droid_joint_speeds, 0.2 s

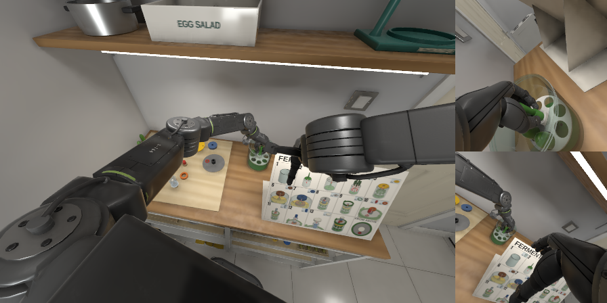R joints 135 22 -117 133 -101 68 -69, 402 -29 1217, 0 0 -100, 100 0 0, 81, tips 13 -10 103, 18 89 104, 3 90 105, -11 90 102, -24 88 86. L joints 73 18 -96 43 119 -45 -58, 645 85 961, 0 0 -100, -40 92 0, 9, tips 13 -29 104, 21 -50 105, 6 -50 104, -8 -34 49, -18 -34 44. Torso joints 872. Base. Head 24 49. Camera 126 32 1539, 59 27 -76, 41 -91 0

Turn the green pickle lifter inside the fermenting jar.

[0.00, 0.00, 0.00, 0.00, 0.00, 0.00, 0.00, 0.00, 0.000, 0.000, 0.000, 0.000, 0.000, 0.000, 0.000, 0.000, 0.000, 0.000, 0.000, 0.000, 0.000, 0.000, 0.000, 0.04, 0.08, -0.07, 0.17, -0.07, 0.13, 0.27, 1.00, 0.000, 0.000, 0.000, 0.000, 0.000, 0.000, 0.000, 0.000, 0.000, 0.000, 0.000, 0.000, 0.000, 0.000, 0.000, 0.000, 0.000, 0.000, 0.00, 0.00, 0.00]
